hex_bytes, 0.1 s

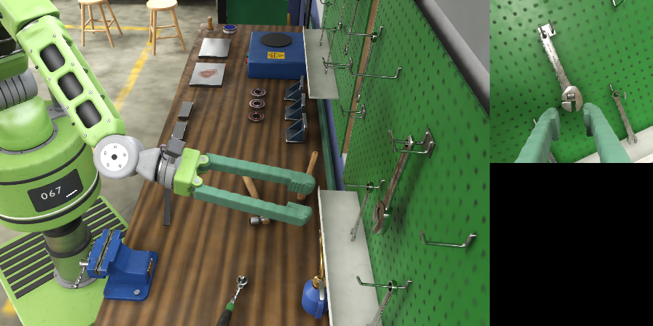R 98 530 516, 97 17 -15, -19 25 -95, 38. Camera 1093, 0 66 76, 100 0 0

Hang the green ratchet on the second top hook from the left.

74A80F7A07D874E8AABB3
